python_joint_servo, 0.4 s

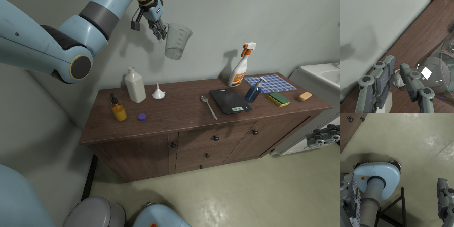R joints 29 0 82 0 -113 0, 509 -241 975, -5 0 -100, 0 -100 0, 104. L joints 36 28 86 24 -88 -10, 633 439 1130, 56 6 -83, -9 -99 -13, 8. Torso joints 603. Camera 137 46 1283, 56 40 -73, 57 -82 0
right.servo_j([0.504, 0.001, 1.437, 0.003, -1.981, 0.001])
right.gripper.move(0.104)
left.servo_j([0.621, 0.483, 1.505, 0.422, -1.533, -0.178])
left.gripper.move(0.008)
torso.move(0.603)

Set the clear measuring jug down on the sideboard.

right.servo_j([0.504, 0.002, 1.437, 0.005, -1.981, 0.001])
left.servo_j([0.538, 0.431, 1.383, 0.581, -1.331, -0.309])
left.gripper.move(0.000)
